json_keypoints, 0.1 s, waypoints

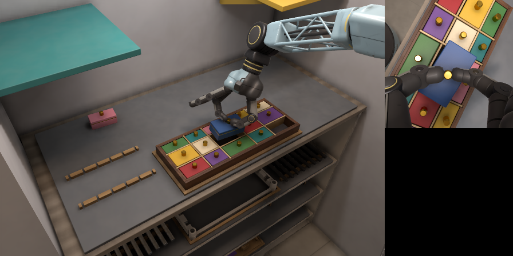R 717 -68 112, 7 48 -87, 98 12 14, 9, tips 0 -19 156, 30 123 158, 0 13 159, -30 126 156. Camera 316 611 793, 46 -58 -67, -78 -63 0
{"arm": {"points": [708.6, -125.3, 216.7, 702.6, -69.3, 109.8, 730.7, -65.9, 113.8], "thumb": [0.0, -18.5, 156.4], "index": [30.3, 123.4, 158.2], "middle": [0.0, 13.3, 159.1], "ring": [-30.3, 126.0, 155.6]}}

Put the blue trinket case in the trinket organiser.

{"arm": {"points": [711.1, -123.7, 212.1, 705.0, -67.4, 105.8, 724.5, -63.7, 108.5], "thumb": [0.0, -9.3, 152.0], "index": [30.3, 126.9, 154.6], "middle": [0.0, -4.1, 148.8], "ring": [-30.3, 126.1, 155.5]}}
